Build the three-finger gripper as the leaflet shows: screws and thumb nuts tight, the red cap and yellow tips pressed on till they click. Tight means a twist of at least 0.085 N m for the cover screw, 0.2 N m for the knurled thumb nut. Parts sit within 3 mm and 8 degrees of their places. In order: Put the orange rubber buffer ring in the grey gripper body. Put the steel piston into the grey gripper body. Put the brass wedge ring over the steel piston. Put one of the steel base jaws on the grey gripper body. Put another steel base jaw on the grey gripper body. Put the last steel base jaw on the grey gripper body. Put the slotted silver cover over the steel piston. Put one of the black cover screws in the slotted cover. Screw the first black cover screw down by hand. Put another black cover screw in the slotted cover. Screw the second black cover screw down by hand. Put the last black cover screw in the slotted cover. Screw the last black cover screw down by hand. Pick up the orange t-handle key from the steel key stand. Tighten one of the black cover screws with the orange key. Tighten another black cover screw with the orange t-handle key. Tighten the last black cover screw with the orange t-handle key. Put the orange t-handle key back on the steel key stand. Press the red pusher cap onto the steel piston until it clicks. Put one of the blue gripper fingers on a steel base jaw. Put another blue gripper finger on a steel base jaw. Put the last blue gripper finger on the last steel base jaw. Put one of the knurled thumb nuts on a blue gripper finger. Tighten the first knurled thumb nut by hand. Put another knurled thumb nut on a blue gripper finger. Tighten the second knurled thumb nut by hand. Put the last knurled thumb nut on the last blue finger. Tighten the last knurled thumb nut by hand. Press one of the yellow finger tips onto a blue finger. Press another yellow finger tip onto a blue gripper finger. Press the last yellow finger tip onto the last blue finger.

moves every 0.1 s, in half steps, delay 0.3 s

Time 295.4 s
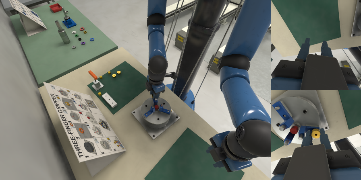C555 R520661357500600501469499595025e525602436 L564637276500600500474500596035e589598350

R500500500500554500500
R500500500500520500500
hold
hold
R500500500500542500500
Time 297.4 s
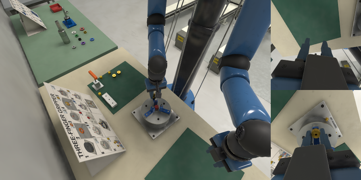C555 R520661357501600500598499519025e525602436 L564637276500600500474500596035e589598350

R500500500500456500500
R500498500500416500500
R500498500498400499500
R500500500498398499500
R499500502500398500500
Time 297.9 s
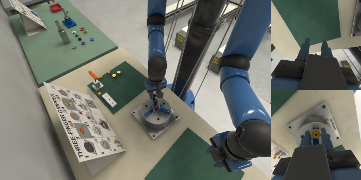C555 R520661357501600501592499539031e525602436 L564637276500600500474500596035e589598350

R500500500500396500500
R500500500500396500500
R500500500500398500500
R500500500498398499500
R500498500498396499500
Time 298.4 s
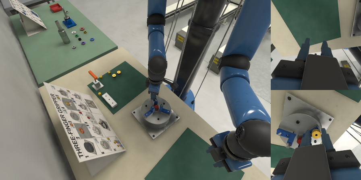C555 R520661357500600501518499598031e525602436 L564637276500600500474500596035e589598350

R501498503500396500500
R502500501500398500500
R500500500500398500500
R499496502500404500500
R496478505500438500500
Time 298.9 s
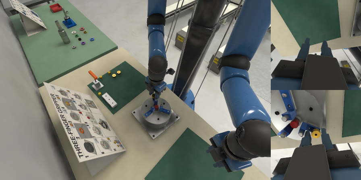C555 R520661357500600500427500569031e525602436 L564637276500600500474500596035e589598350

R490462509500472500500
R475474521500478500500
R462498535500470500513
R457508542500464500500
R455512541500464500500
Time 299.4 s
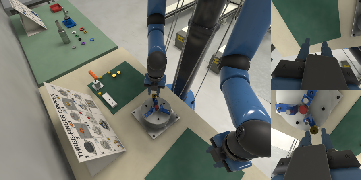C555 R517655359500600500401500512031e524603439 L564637276500600500474500596035e589598350

R455512541499464502500
R455512541499462502500
R455512541500462500500
R455512541500464500500
R455512541500464500500
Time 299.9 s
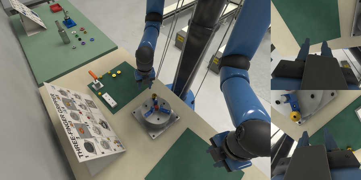C555 R505658371500600499403500477044e523605449 L564637276500600500474500596035e589598350

R455514541502464501500
R455512541501464503500
R455512541499462502500
R455512541500462500500
R455512541500464500500
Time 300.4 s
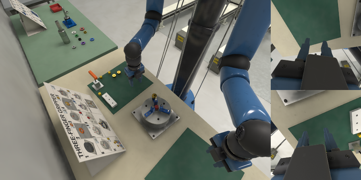C555 R494662381501600500415501447044e523606454 L564637276500600500474500596035e589598350

R455512541499464502500
R455512541499462502500
R455512541502462501500
R455512541502464501500
R455512541499464502500
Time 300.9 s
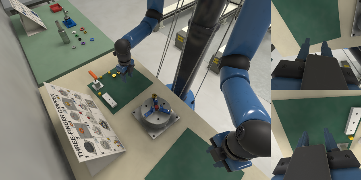C555 R480665394501600499442500418044e525606460 L564637276500600500474500596035e589598350

R455512541499462502500
R455510541500462500500
R455510541502464501500
R455512541501464503500
R456514539499464502500
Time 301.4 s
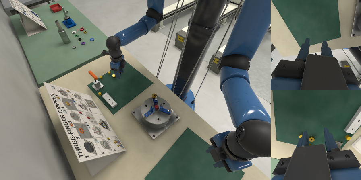C555 R469669404501600500471500404044e525606461 L564637276500600500474500596035e589598350

R464524534500468500500
R473534527500476500500
R484532515501488503500
R494524504501496503500
R500516500
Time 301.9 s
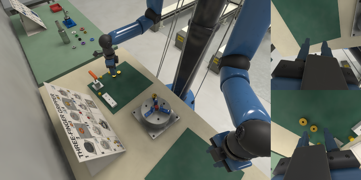C555 R458674415501600500503500400044e523606460 L564637276500600500474500596035e589598350

R502508501
R502504501
R500502500
hold
hold
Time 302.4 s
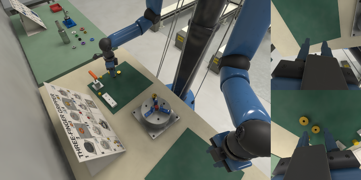C555 R456679416500600500507500400044e522606460 L564637276500600500474500596035e589598350

hold
R502516501
R504532501498502499500
R504526501
R502512501500500500500
R500506500
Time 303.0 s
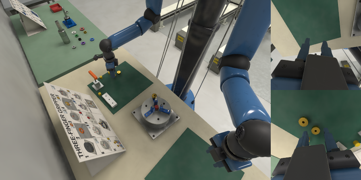C555 R457682416500600500506500400044e521606460 L564637276500600500474500596035e589598350

R500504500
R500502500
hold
hold
R500500500500500500471
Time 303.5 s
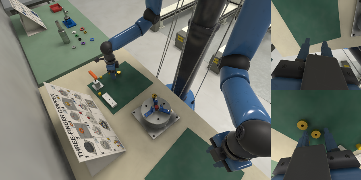C555 R457685416500600500506500400044e521606459 L564637276500600500474500596035e589598350

hold
hold
hold
hold
hold
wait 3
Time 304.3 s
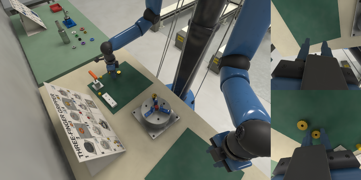C555 R457685416500600500506500400025e521606459 L564637276500600500474500596035e589598350

hold
R503478497500498500500
R508456488500496500500
R527454461500486500500
R543460435500474500500
R550464420500468500500
R553466413498466499500
R555468411499466497500
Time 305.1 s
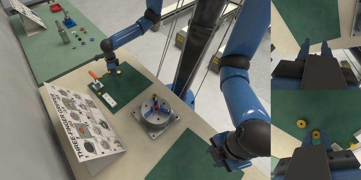C555 R460678412500600500511500401025e522606460 L564637276500600500474500596035e589598350

R555468411501466498500
R555468411500466500500
R555468411498466499500
R554468413499466497500
R555466411499466497500
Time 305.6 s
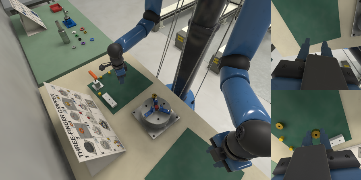C555 R474669389500600500542500409025e520606454 L564637276500600500474500596035e589598350

R553466411500466500500
R553468413500466500500
R554468413498466499500
R554466413498466499500
R554466413500466500500
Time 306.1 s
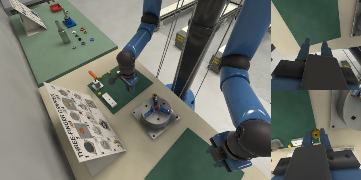C555 R489660364500600500569500428025e517603439 L564637276500600500474500596035e589598350

R554470415500468500500
R547484428498472499500
R535502443498478499500
R520516467498488499500
R506520489498496499500
